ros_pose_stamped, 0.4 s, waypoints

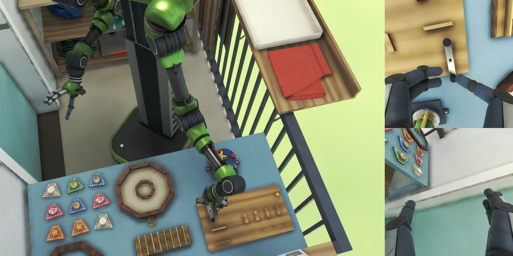R 391 -168 226, 99 7 -15, 16 -26 95, 126, tips 0 -75 146, 12 74 147, -12 74 147. L 378 626 81, 7 5 -100, 49 -87 -1, 22, tips 0 20 129, 12 -19 130, -12 -19 131. Base. Camera 811 724 1674, -40 -20 -89, -51 86 3
right_pose: {position: {x: 0.3913, y: -0.1683, z: 0.2256}, orientation: {x: 0.586, y: 0.479, z: 0.533, w: 0.378}}
right_gripper: {position: 0.1261}
right_thumb: {thumb_x: 0.0000, thumb_y: -0.0749, thumb_z: 0.1456}
right_index: {index_x: 0.0115, index_y: 0.0737, index_z: 0.1467}
right_middle: {middle_x: -0.0115, middle_y: 0.0737, middle_z: 0.1467}
left_pose: {position: {x: 0.3778, y: 0.6256, z: 0.0813}, orientation: {x: -0.966, y: -0.256, z: -0.039, w: 0.016}}
left_gripper: {position: 0.0219}
left_thumb: {thumb_x: 0.0000, thumb_y: 0.0201, thumb_z: 0.1293}
left_index: {index_x: 0.0115, index_y: -0.0189, index_z: 0.1305}
left_middle: {middle_x: -0.0115, middle_y: -0.0189, middle_z: 0.1306}
base: {forward: 0.0000, left: 0.0000, turn_left: 0.000}

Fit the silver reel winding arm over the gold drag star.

right_pose: {position: {x: 0.3912, y: -0.1685, z: 0.2256}, orientation: {x: 0.586, y: 0.479, z: 0.533, w: 0.378}}
right_thumb: {thumb_x: 0.0000, thumb_y: -0.0748, thumb_z: 0.1456}
right_index: {index_x: 0.0115, index_y: 0.0736, index_z: 0.1468}
right_middle: {middle_x: -0.0115, middle_y: 0.0736, middle_z: 0.1468}
left_pose: {position: {x: 0.3885, y: 0.6288, z: 0.0427}, orientation: {x: -0.926, y: -0.378, z: -0.008, w: -0.024}}
left_gripper: {position: 0.0222}
left_thumb: {thumb_x: 0.0000, thumb_y: 0.0203, thumb_z: 0.1294}
left_index: {index_x: 0.0115, index_y: -0.0186, index_z: 0.1308}
left_middle: {middle_x: -0.0115, middle_y: -0.0189, middle_z: 0.1307}
